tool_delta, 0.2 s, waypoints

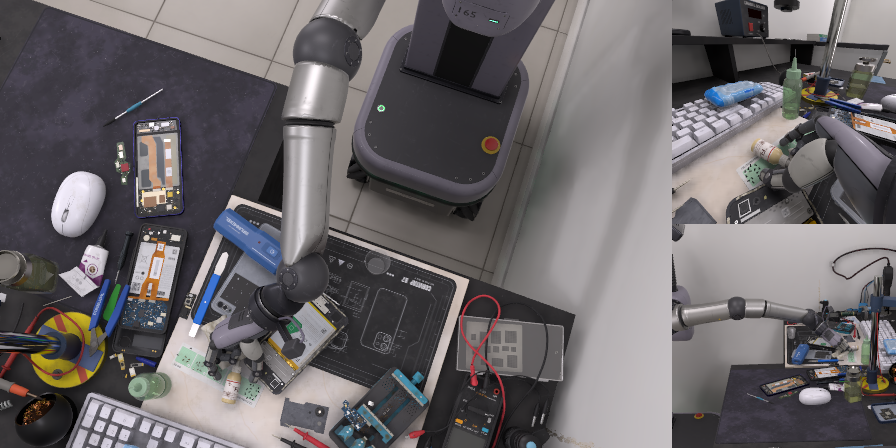R -155 887 -10, -4 70 -71, -100 1 6, 25, tips 13 13 104, 12 65 105, 5 36 62, -9 34 55. Camera 912, -1 97 24, 100 1 0

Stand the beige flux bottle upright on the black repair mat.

R500500506500501499501t500499500i500501500m500500500r500500500
